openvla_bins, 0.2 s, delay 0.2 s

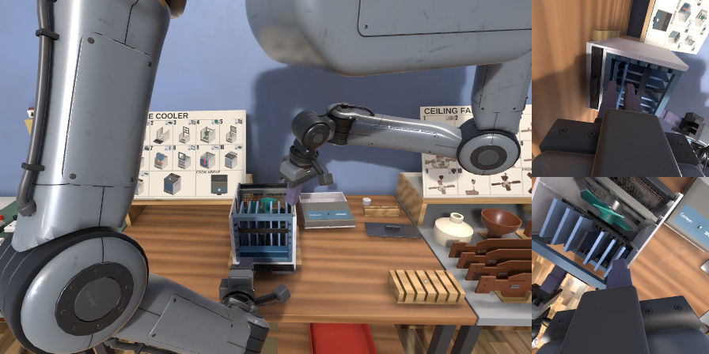R 68 58 789, -15 78 60, 73 -32 60, 0. L -47 218 729, 4 -23 97, -2 -97 -23, 15. Base. Camera 608, -3 -90 -44

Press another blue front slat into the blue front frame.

128 128 128 128 128 128 0 95 122 123 99 128 129 40 128 128 128
